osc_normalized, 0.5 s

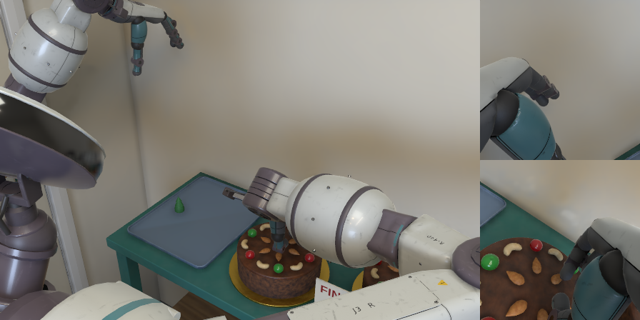R 695 -99 947, 5 0 -100, 100 -4 5, 10, tips 24 37 133, 26 80 136, 9 54 92. L 789 343 1290, 22 -1 -97, -97 12 -22, 119, tips 22 14 152, 30 -130 154, 6 -130 154. Camera -131 -520 1726, 71 48 -52, 55 -84 -2

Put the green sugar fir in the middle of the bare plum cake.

[0.108, 0.708, 0.032, 0.005, -0.008, 0.030, 0.69, -0.001, -0.012, 0.000, 0.000, 0.008, 0.001, 0.000, 0.000, 0.000, -0.003, 0.003, 0.000, 0.000, 0.000, 0.000, -1.00, 0.000, 0.000, 0.000, 0.000, 0.000, 0.000, 0.000, 0.000, 0.000]
